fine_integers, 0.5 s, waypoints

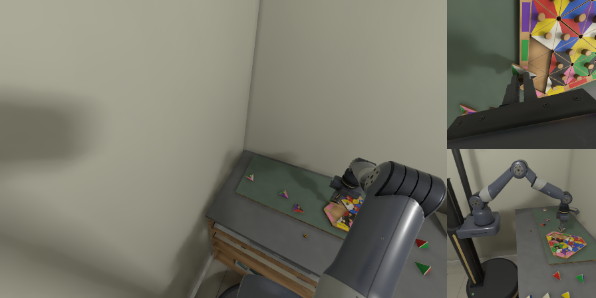R 636 -129 79, -2 0 -100, -23 -97 0, 10. Base. Camera 18 190 768, 68 33 -66, 44 -90 0
63606,-12900,7946,-31180,3585,243,1033,0,0,0

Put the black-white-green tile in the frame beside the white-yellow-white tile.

65181,-17832,6136,-30954,5193,196,30,0,-2,-2
